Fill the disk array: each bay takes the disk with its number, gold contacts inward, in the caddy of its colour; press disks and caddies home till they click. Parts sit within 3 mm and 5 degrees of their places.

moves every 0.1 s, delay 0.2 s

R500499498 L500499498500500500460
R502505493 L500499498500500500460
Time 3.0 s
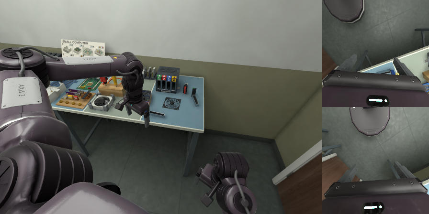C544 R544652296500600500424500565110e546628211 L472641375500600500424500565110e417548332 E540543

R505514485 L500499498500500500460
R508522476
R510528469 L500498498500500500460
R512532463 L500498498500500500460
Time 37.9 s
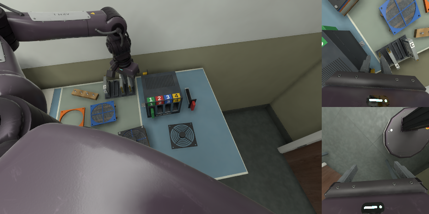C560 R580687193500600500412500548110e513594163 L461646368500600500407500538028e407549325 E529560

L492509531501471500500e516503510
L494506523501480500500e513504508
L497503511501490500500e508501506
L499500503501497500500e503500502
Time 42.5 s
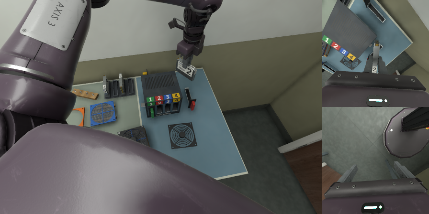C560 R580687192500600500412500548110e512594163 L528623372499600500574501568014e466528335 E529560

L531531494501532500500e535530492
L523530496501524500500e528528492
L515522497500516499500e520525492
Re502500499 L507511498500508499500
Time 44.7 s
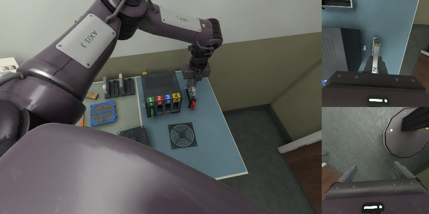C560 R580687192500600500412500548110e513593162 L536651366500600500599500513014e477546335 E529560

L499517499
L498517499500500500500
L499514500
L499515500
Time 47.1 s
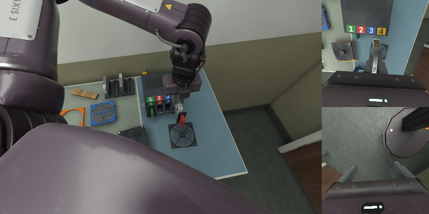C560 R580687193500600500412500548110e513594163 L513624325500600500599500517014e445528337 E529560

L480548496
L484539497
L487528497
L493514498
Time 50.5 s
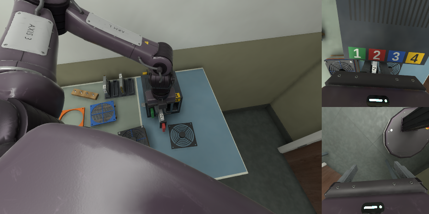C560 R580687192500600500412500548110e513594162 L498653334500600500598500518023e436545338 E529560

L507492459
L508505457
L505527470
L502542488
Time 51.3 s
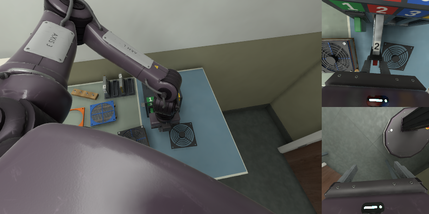C560 R580687193500600500412500548110e512594163 L501661316499600500598501518023e445552340 E529560

L493497534e489493498
L494498530e492494500
L495499524e495495499
L496499520501500500483
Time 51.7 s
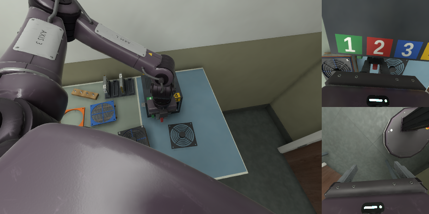C560 R580687193500600500412500548110e513594163 L499660329499600500598501518023e439550339 E529560

L497499517
L496499520
L496499521
hold
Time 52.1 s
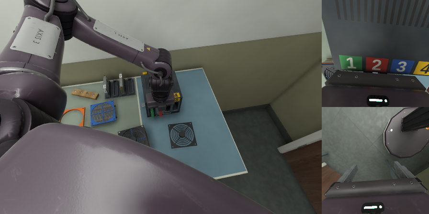C560 R580687193500600500412500548110e512594165 L498660337499600499599501517011e437549341 E529560

hold
hold
L498499509
L500499499
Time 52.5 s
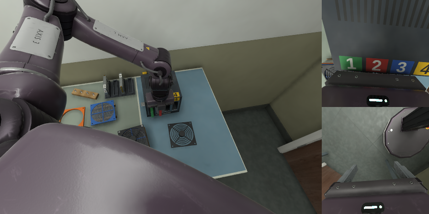C560 R580687194500600500412500548110e512594165 L497660338499600499599501517011e437549341 E529560

L500499496
L500499495
hold
hold
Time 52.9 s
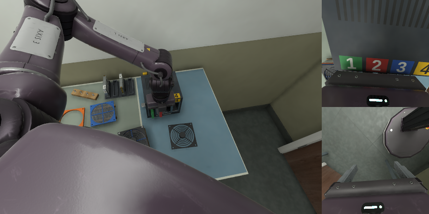C560 R580687192500600500412500548110e513593162 L498660335499600499599501517011e438549338 E529560

hold
hold
L500499495501500500510
L500499495501500500506
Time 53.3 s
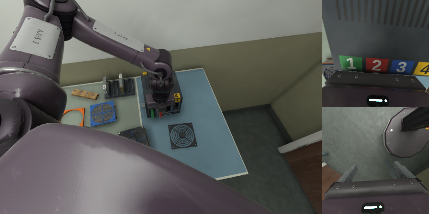C560 R580687192500600500412500548110e513593162 L498660335499600499599501517011e437549339 E529560

hold
hold
L501498498
L501489497
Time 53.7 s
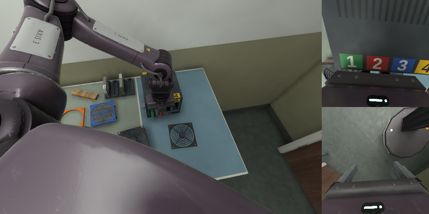C560 R580687192500600500412500548110e513593163 L498660335499600500599501517019e437549339 E529560

L501477496500499499511
L500465494500493500500
L498457493500486500500e489480496
L491457500500478500500
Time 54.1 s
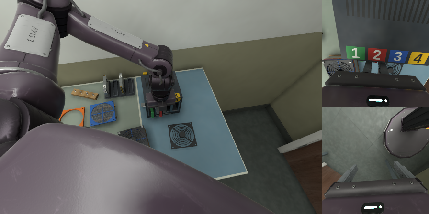C560 R580687192500600500412500548110e513594162 L498653333500600500598500519017e436547338 E529560

L483462509500470500500
L476474518500465500500
L472487524500463500500
L470496526500462500500
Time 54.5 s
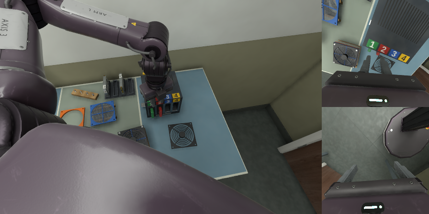C560 R580687193500600500412500548110e513594163 L493636336500600501584499554028e427540336 E529560

L470501525500461501500e477502489
L471504523500461501500
L471505521500460500500
L470506519500460500500
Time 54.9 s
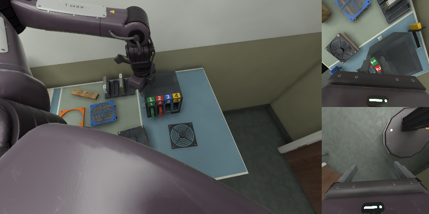C560 R580687193500600500412500548110e513593163 L481634347500600500540500592028e415540330 E529560

L469506518500460500500
L470507518500460500500
L470507517501460501500e488503491
L469508517501460501500
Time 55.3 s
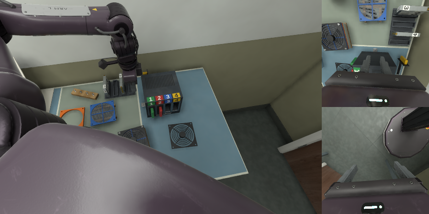C560 R580686192500600500412500548110e513594163 L469637355500600500487500599028e407544325 E529560

L469508517500460500500
L468509516500460500500
L468509516501461500500
L466509517501462500500
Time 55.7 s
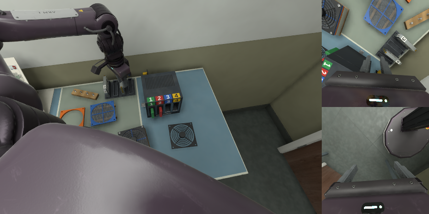C560 R580687193500600500412500548110e513594163 L455641363500600499432500573028e401547321 E529560

L464510518500463500500
L463511519500465500500
L463510519501468500500
L468508516501475500500
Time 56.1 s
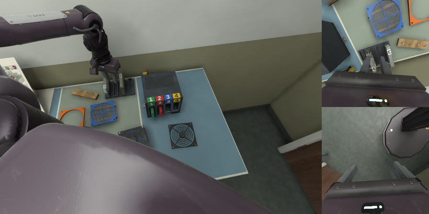C560 R580687193500600500412500548110e513594163 L438647372500600499401500516028e398549318 E529560

L476506512500484501500e503499503
L488503505500492501500e503497503
hold
hold
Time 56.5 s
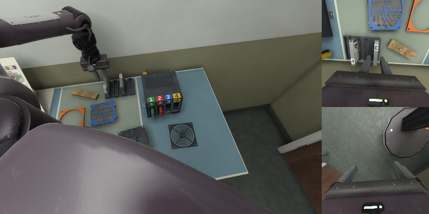C560 R581687192500600500412500548110e513594163 L426650379500600499401500485028e399550318 E529560

L500498499
hold
L500501499
L501509499
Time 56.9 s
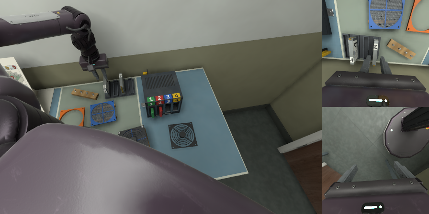C560 R581687192500600500412500548110e513594163 L425650379499600500402499482028e398549318 E529560

L501517499500501499500
L501524499
L501526499
L500524499
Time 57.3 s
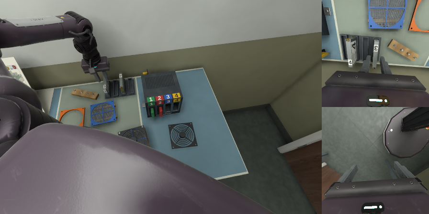C560 R580687192500600500412500548110e513594163 L425654379500600499401500483028e400550319 E529560

L500519499
L500510498
hold
hold
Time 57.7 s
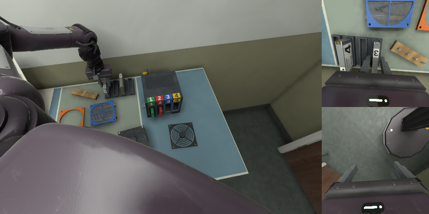C560 R581687192500600500412500548110e513594162 L425665379500600499401500483028e403553322 E529560

L501499499501500500472
hold
L500499499
hold
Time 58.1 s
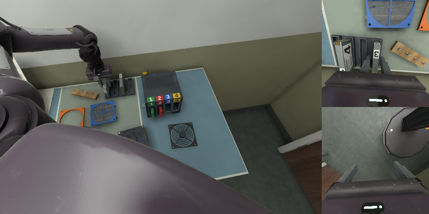C560 R580687192500600500412500548110e513594163 L426666379500600500401500483028e403554322 E529560

hold
hold
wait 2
L500487499
L501474498
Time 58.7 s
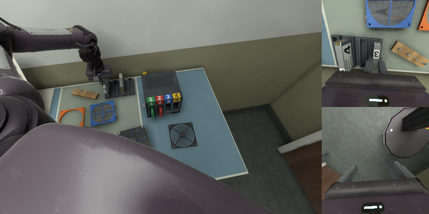C560 R580687192500600500412500548110e513594163 L425666379500600500401500483014e403554322 E529560

L505462493500501500500
L510456486500503500500
L518461475500508500500
L526471466500514500500
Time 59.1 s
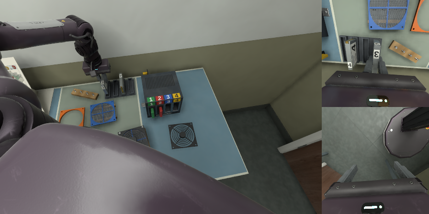C560 R581687192500600500412500548110e513594162 L427654377500600500401500484014e399551318 E529560

L531483461499518500500
L533492459499520500500
L533499458500522500500
L533503458500523500500
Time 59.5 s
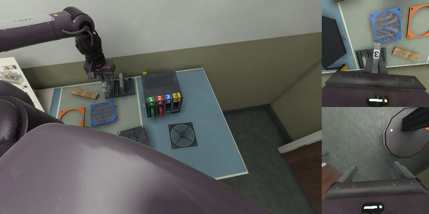C560 R581687192500600500412500548110e513594163 L438644363500600500400500507014e393550312 E529560

L533504458500524500500
L534504458500526500500e507498510
L534504459500526500500e511497515
L533503460500526500500e515497517
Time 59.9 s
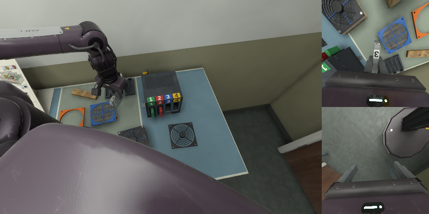C560 R581687193500600500412500548110e513594163 L452645345500600500409500542014e392551311 E529560

L534502460500526500500e520498521
L534501460499526500500e525499525
L535500460499526500500e533498528
L536498460500525500500e540499529
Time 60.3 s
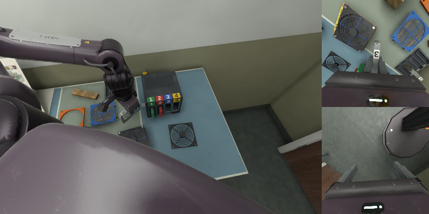C560 R580687193500600500412500548110e513594163 L467647328500600501433499574014e399549319 E529560

L536497460500524500500e548499530
L536496461500522499500e553500528
L537495462500520499500e559501524
L537494461500519500500e566503520
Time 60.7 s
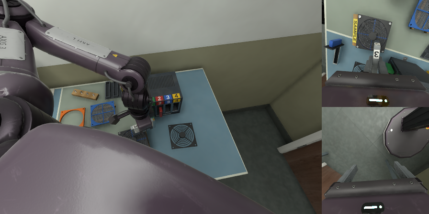C560 R580687193500600500412500548110e513593163 L483647310500600500465500594014e417549332 E529560

L537494461500515500500e570502514
L537495462499511500500e571497505
L530495468499507500500e562490498
L521496477e542494496
